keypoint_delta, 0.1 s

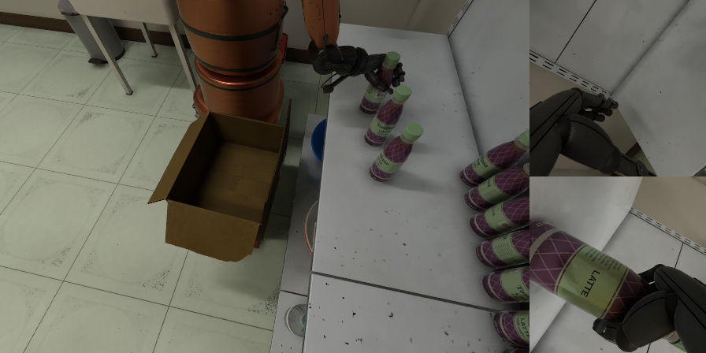R 341 450 530, 75 41 -52, 59 -5 80, 14, tips 15 20 103, 19 52 104, 3 41 102, -10 46 101. L 288 301 893, 0 100 0, -98 0 20, 81, tips 13 10 103, 18 -89 104, 3 -89 105, -11 -90 102. Camera 1191, 0 87 49, 100 0 0

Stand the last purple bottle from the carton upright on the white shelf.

R500500500463503451536497549t498468500i500533501m499538504r499535502 L500500500
